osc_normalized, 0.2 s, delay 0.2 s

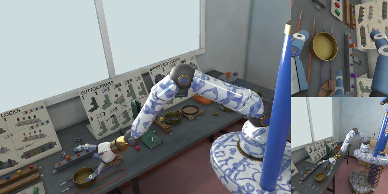R 534 552 113, 58 65 -48, 81 -45 38, 141, tips 0 -78 147, 68 39 147, -68 39 147. Base. Camera -285 768 828, 72 -50 -47, -61 -78 -11

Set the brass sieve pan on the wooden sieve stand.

[0.002, 0.006, -0.002, -0.014, 0.007, -0.001, -0.99, 0.000, 0.000, 0.000, 0.000, 0.000, 0.000, 0.000, 0.000, 0.000, 0.000, 0.000, 0.000]
